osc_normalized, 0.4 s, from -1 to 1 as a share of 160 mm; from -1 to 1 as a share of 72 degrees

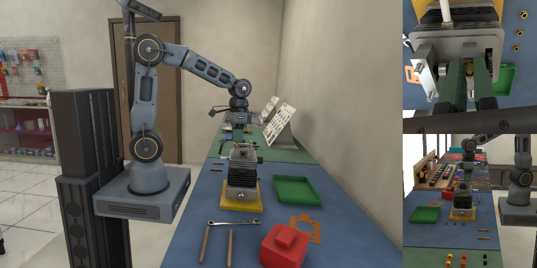R 381 120 233, 1 -1 -100, -14 99 -1, 12. Base. Camera 381 -715 456, -16 96 -25, 99 17 1

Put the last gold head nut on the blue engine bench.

[0.000, 0.000, 0.000, 0.000, 0.000, 0.000, 0.42, 0.000, 0.000, 0.000]
